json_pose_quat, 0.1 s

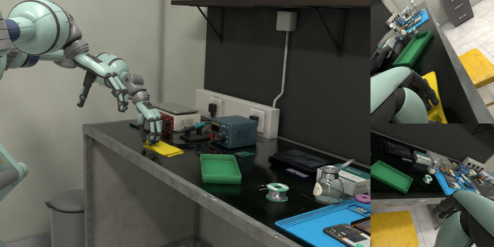R 482 15 227, 0 0 -100, 100 0 0, 96, tips 15 -12 123, 21 106 124, 4 106 125, -13 107 122. L 497 405 29, 1 -1 -100, -83 56 -1, 26, tips 15 -26 125, 24 -68 125, 6 -68 125, -10 -41 66. Camera 911 -1066 460, -18 95 -23, 98 20 4
{"right": {"position": [0.482, 0.015, 0.227], "rotation": [0.000, 0.707, 0.707, 0.000], "gripper": 0.096, "thumb": [0.015, -0.012, 0.123], "index": [0.021, 0.106, 0.124], "middle": [0.004, 0.106, 0.125], "ring": [-0.013, 0.107, 0.122]}, "left": {"position": [0.497, 0.405, 0.029], "rotation": [0.001, 0.471, -0.882, 0.008], "gripper": 0.026, "thumb": [0.015, -0.026, 0.125], "index": [0.024, -0.068, 0.125], "middle": [0.006, -0.068, 0.125], "ring": [-0.010, -0.041, 0.066]}}

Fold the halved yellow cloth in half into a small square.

{"left": {"position": [0.495, 0.406, 0.034], "gripper": 0.027}}
